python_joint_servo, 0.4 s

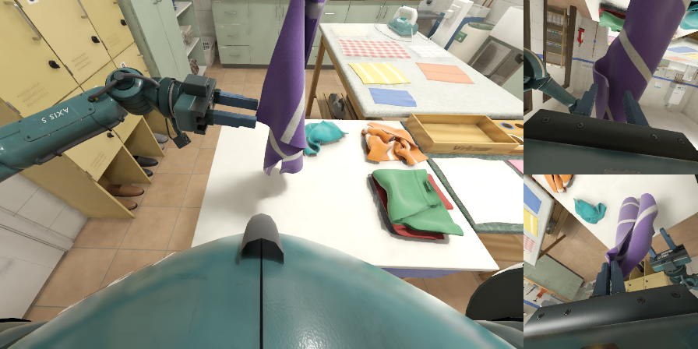R joints 133 25 -85 88 -74 100 9, 448 -73 1319, 43 4 -90, -77 54 -34, 4. L joints 67 51 -67 111 -38 41 -64, 418 20 1123, -4 -99 -17, 100 -4 0, 45. Torso joints 411. Base. Head 0 52. Camera 105 0 1332, 62 0 -78, 0 -100 0
right.servo_j([2.318, 0.429, -1.491, 1.529, -1.284, 1.742, 0.149])
right.gripper.move(0.004)
left.servo_j([1.173, 0.897, -1.170, 1.940, -0.663, 0.714, -1.113])
left.gripper.move(0.045)
torso.move(0.411)
base.move(0.000, 0.000, 0.000)
head.move(-0.001, 0.901)

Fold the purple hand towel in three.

right.servo_j([2.319, 0.429, -1.492, 1.530, -1.285, 1.741, 0.151])
right.gripper.move(0.000)
left.servo_j([1.199, 0.841, -1.205, 1.942, -0.711, 0.658, -1.065])
